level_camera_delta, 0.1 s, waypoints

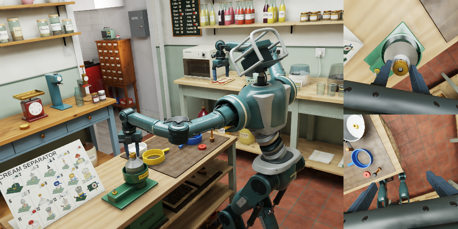R 287 472 1909, 0 100 0, 77 0 64, 110. L -261 673 1299, -2 100 1, 100 2 -9, 41. Base. Camera 870, -3 35 94, 100 10 0

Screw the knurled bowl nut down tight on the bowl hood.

R500500500 L500499500501433500500 B500500500
